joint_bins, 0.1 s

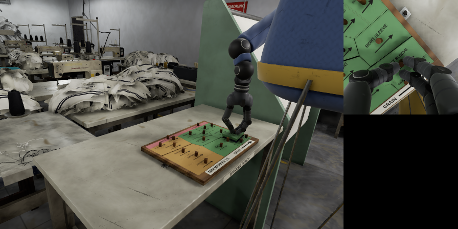R joints 80 66 -126 133 -58 -32 -71, 382 -370 59, -1 -2 -100, -76 -65 2, 1, tips 0 -13 176, 15 13 179, -15 8 177. Torso joints 901. Base. Camera 47 505 427, 59 -73 -33, -76 -64 5

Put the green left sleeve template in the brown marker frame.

122 129 135 127 126 127 127 0 128 128 128 128 128 128 128 128 128 128 128 128 128
